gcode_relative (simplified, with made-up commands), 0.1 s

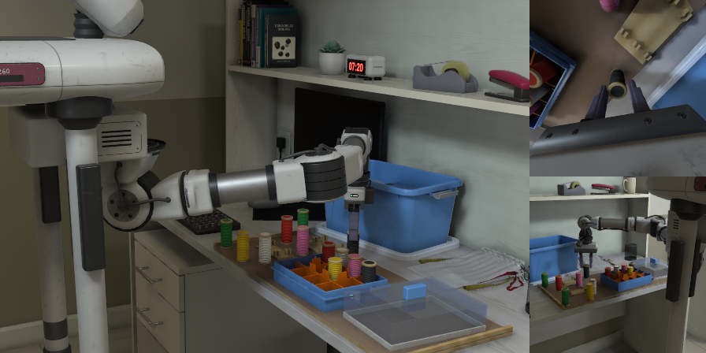R 816 74 78, 1 0 -100, 61 80 0, 36. Base. Camera -170 -1272 579, 47 86 -22, 88 -48 1

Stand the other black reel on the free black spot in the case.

G91 G1 X0.0 Y0.0 Z0.0 A0.0 B0.0 C0.0 S34.4
